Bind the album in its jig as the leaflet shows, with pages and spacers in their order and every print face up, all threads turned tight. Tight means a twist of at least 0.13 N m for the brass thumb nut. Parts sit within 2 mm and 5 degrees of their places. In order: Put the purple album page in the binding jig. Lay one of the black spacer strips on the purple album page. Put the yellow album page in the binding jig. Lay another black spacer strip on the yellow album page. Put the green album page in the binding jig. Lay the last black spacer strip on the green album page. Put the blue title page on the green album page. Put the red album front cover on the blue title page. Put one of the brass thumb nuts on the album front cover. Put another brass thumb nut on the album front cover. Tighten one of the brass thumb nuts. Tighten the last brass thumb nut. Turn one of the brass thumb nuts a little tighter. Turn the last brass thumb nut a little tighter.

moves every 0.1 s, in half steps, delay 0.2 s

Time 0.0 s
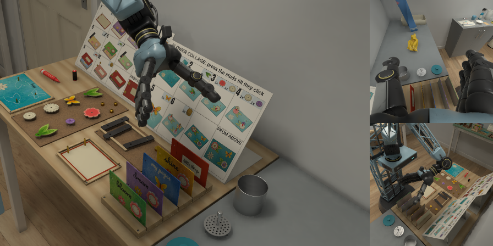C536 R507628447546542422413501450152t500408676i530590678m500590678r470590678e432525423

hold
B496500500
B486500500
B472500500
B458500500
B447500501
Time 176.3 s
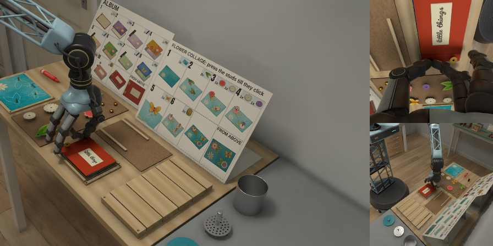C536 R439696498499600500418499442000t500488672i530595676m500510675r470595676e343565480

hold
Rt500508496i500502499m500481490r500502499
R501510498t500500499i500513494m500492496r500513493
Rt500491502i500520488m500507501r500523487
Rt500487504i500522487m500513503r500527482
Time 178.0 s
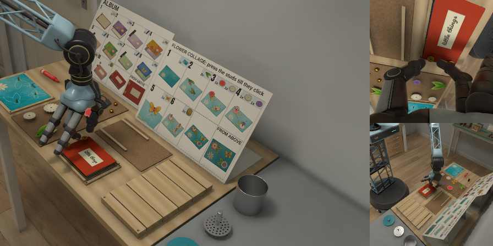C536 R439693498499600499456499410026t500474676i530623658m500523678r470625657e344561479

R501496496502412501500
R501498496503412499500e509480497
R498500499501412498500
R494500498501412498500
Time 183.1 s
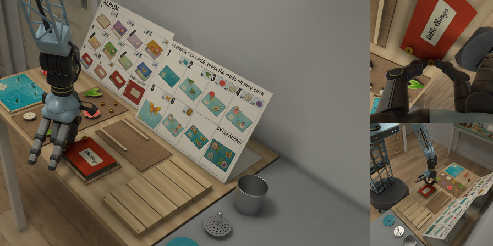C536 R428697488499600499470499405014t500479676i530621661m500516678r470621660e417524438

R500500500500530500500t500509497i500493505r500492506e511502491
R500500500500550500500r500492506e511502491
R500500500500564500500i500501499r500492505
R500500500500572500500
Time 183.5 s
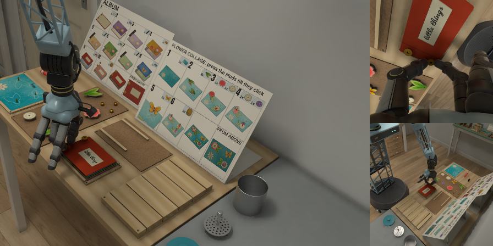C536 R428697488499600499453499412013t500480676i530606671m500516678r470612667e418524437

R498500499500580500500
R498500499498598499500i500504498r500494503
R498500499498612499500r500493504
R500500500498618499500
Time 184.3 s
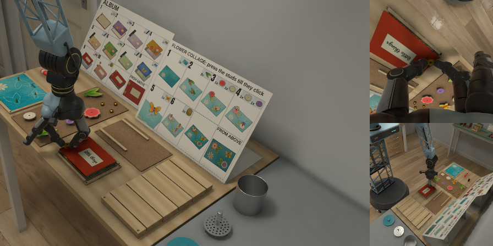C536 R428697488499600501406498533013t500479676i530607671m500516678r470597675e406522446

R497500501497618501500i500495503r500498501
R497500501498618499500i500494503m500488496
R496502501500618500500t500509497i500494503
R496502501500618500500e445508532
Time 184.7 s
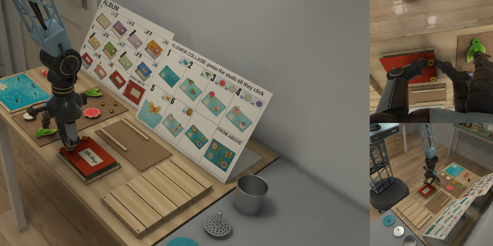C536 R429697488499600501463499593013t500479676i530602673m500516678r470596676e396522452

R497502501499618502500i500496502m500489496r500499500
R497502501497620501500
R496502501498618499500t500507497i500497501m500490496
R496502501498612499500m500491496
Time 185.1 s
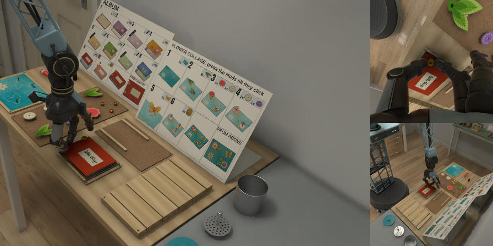C536 R429697488500600502535499594013t500479676i530598675m500516678r470595676e388523457

R496500501500608500500i500498500e439520532
R497502503500606500500m500489496
R497502503498604499500t500508497m500486494
R497500503497600501500m500485494
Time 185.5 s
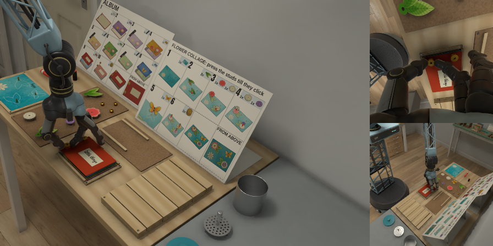C536 R429697488501600501595499532013t500480675i530594676m500517678r470594676e373528465

R497500501500598500500t500508497
R496500501500596500500e453526520
R496502501500594500500
R495502503497594501500
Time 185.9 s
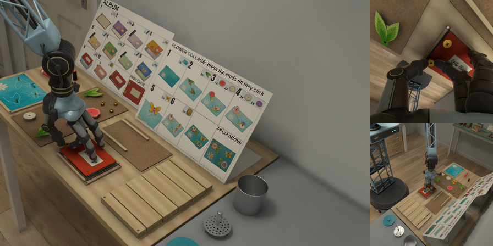C536 R429697487501600500593499463013t500481675i530594676m500517678r470594676e364533469

R497500503497594501500e456528517
R497502501498592499500
R496502501500590500500
R496502501500590500500e471524511
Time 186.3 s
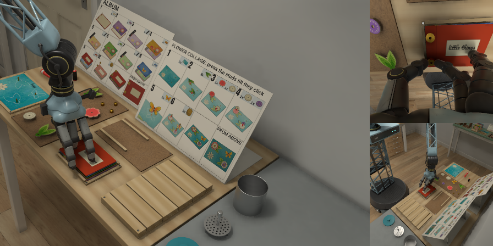C536 R429697488500600499557499418012t500481675i530594676m500517678r470594676e357538472

R497502501500590500500
R497502501498592499500e471528511
R496502501499592502500
R497502501499590502500e474524508
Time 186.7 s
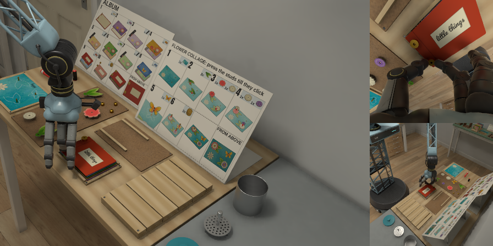C536 R428697488500600499488499401012t500481675i530594676m500517678r470594676e350543475

R497502501499590502500
R496502501497590501500e479526508
R497502501497576501500e474530508
R497502501498542499500
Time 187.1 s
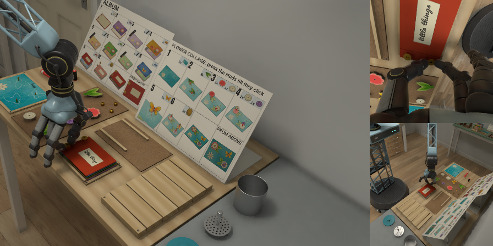C536 R428697488499600500430499428012t500481675i530594676m500516678r470594676e346548476

R497502501500512500500
R498502499
hold
Rt500506498m500489496
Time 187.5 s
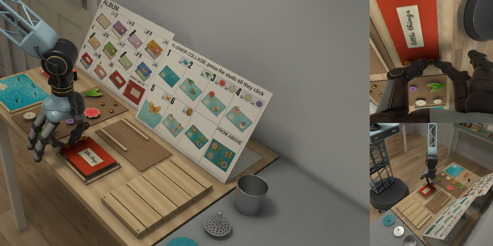C536 R428697488499600500418499443012t500481675i530594676m500516678r470594676e343550477

R498502499500496500500t500502499m500496498
R498502499500490500500t500499500m500501500
R498502499500474500500e500500500
R498502499499458502500t500499500m500501500
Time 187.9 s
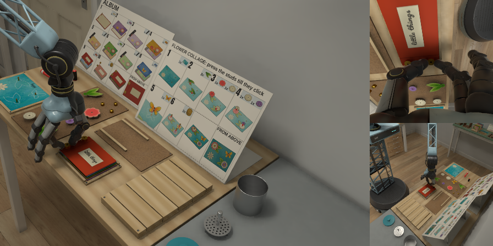C536 R428697488499600500419499441014t500480675i530594676m500517678r470594676e343550477

R499502497499436502500t500499500m500501500e547456486
R501500498500420500500t500497500i500502499m500503500r500502499e575430476
R503496499502408501500t500496500m500504500
R501496498502406501500m500503500
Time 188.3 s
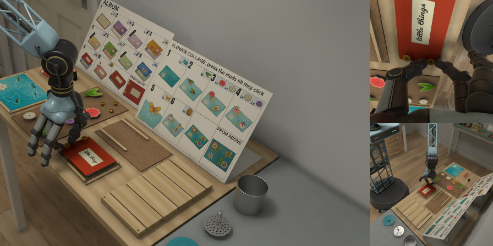C536 R428697488499600499443499418016t500478675i530594676m500518678r470594676e347547476

R500498500500406500500t500498500i500512494m500503500r500512494
R500498500501406498500i500519489r500520489
R502498501502404501500t500500501r500520488e532476485
R500498500502404501500i500514491r500516489
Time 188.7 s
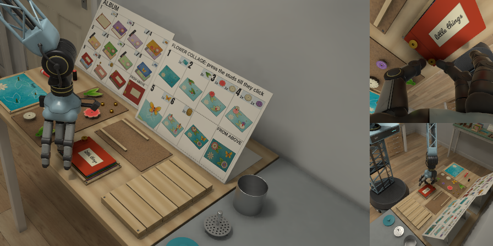C536 R428697488500600499514499401024t500475675i530605671m500522678r470605671e359536471

R501500498500402500500i500510493r500511491
R500500500500402500500i500508494
R500500500502400501500i500507495r500504496
R502498501502398501500
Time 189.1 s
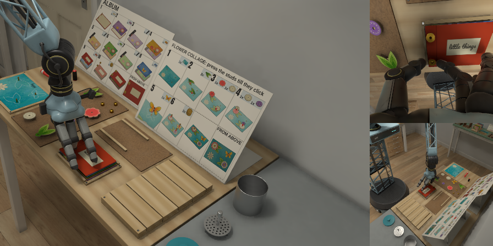C536 R428697488501600499574499433024t500475676i530620661m500523678r470622659e367531468

R502498501502396501500
R500500500500394500500r500501499
R500500500502392501500
R500500500502388501500e554484471
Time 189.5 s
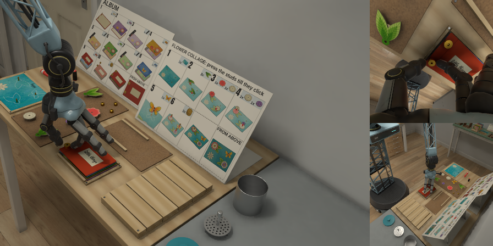C536 R428697488501600500600499500024t500475676i530624657m500523678r470624657e378526462

R503498499502384501500
R500498500500382500500
R500498500500382500500
R500500500502382501500
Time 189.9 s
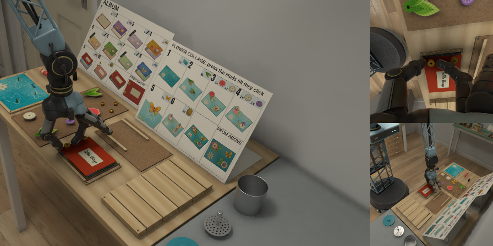C536 R428697488501600501568499573024t500475676i530624657m500523678r470624657e389523456

R500500500502382501500
R500500500500382500500
R500498500500382500500
R498500499499382502500
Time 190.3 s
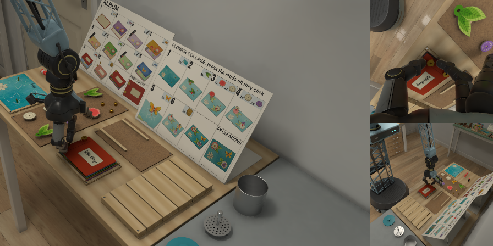C536 R428697488500600502501498600024t500475676i530624657m500523678r470624657e397522451

R501500498501382503500
R501500498502382501500
R501500498502382501500
R499500497500382500500e539508473
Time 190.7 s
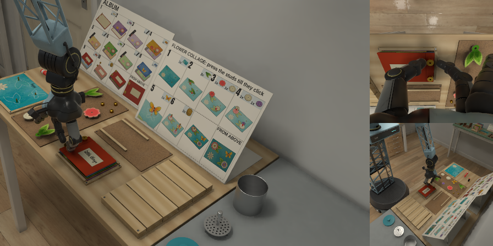C536 R428697488499600501426498568024t500475676i530624657m500523678r470624657e407522445

R503500499500382500500
R501500498500382500500
R501500498500384500500
R501502498500384500500
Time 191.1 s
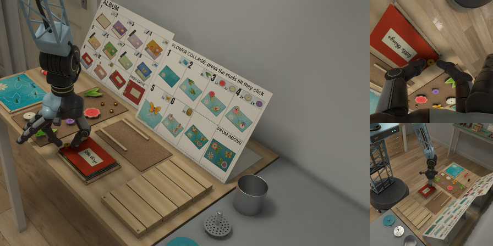C536 R428697488499600500402499479024t500475676i530624657m500523678r470624657e418524437

R502502501502384501500
R502502501501388503500
R503500499499404502500
R500500500500444500500
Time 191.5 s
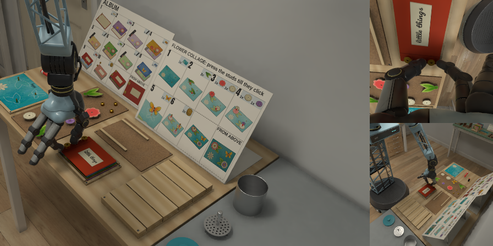C536 R428697488499600499448499414024t500475676i530624657m500523678r470624657e428528429

hold
R498500499
hold
R501500498500500500500
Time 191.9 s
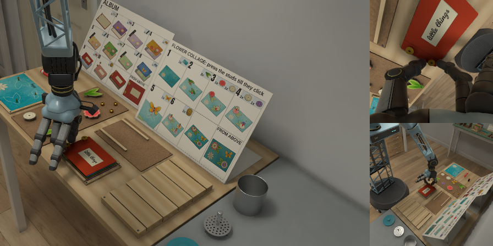C536 R428697488499600499472499404024t500475676i530624657m500523678r470624657e431530427

hold
Rt500501500
Rt500504500m500496500
Rt500505500m500495500
Rt500505500
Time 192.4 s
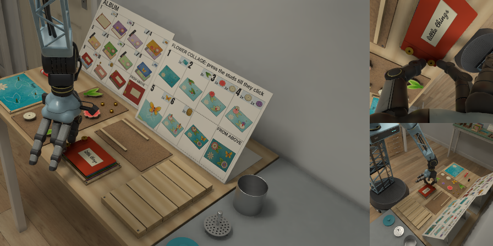C536 R428697488500600499472499404024t500476676i530624657m500523678r470624657e431530427

Rt500502500m500499500
Rt500504498i500498502m500495498r500498502
Rt500507497i500494505m500490496r500495505
Rt500509496i500493506m500487494r500493506
Ri500492506m500488495r500492506
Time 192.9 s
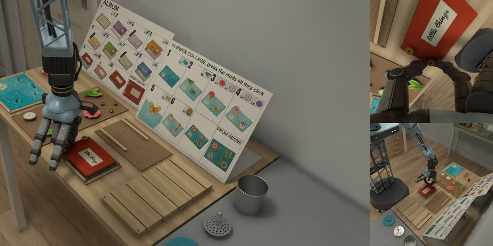C536 R428697488500600499471499404015t500479676i530624658m500518678r470624657e431530427

R500498500500514500500t500509497i500492506m500488496r500492506
R500500500500534500500i500492506r500492506
R498500499500564500500i500492505r500492505
R498500499500592500500i500492505r500492505e460480533
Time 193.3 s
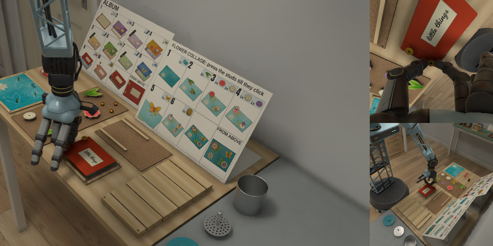C536 R428697488499600499469499405013t500480675i530615665m500517677r470616664e430530427

R498498499500610500500i500492505r500492505
R497498501500616500500i500492505r500492505
R497500501500618500500i500492504r500492505
R497500501498620499500
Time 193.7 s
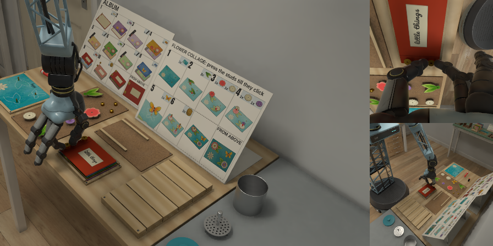C536 R428697488499600500415499447013t500480675i530605672m500516677r470605671e421525434

R497500501498620499500
R497500501498620499500i500496501r500498501
R499500502500618500500
R499500502500618500500
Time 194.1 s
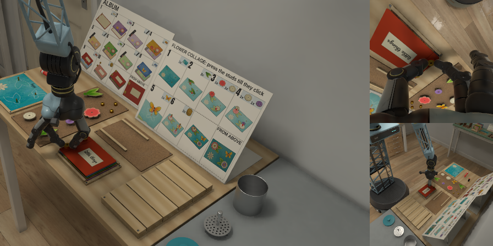C536 R428697488499600501404499528013t500480676i530598675m500516677r470599675e412523441

R499500502500618500500
R499500502500620500500e448498536
R499500502498620499500
R499500502498620499500
